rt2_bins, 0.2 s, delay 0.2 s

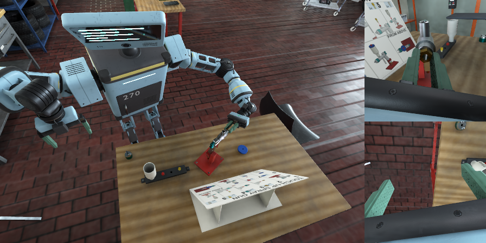R 325 -349 355, 0 0 -100, 0 100 0, 110. L 509 318 159, 26 -97 0, -93 -25 -29, 18. Base. Camera 833 -204 907, -52 35 -78, 52 85 3

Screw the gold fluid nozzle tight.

0 128 128 128 128 128 128 0 128 128 128 131 116 127 255 128 128 128
